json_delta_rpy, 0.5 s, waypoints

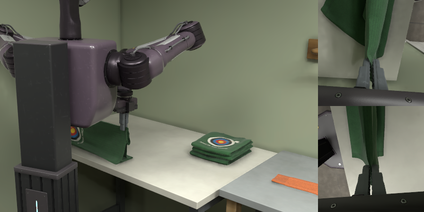R 337 -54 921, -3 1 -100, 94 -34 -3, 3. L 484 339 918, -3 1 -100, -94 34 3, 4. Base. Camera -1099 -752 1422, 91 34 -25, 36 -93 2

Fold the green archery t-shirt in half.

{"right": {"position": {"x": 16.3, "y": -6.2, "z": -28.3}, "rotation": {"roll": 0.9, "pitch": 2.2, "yaw": 0.0}, "grip": 0.00}, "left": {"position": {"x": 17.7, "y": -6.0, "z": -26.6}, "rotation": {"roll": 1.0, "pitch": 2.3, "yaw": 0.0}, "grip": 0.02}, "base": {"forward": 0.1, "left": 0.1, "turn_left": 0.0}}
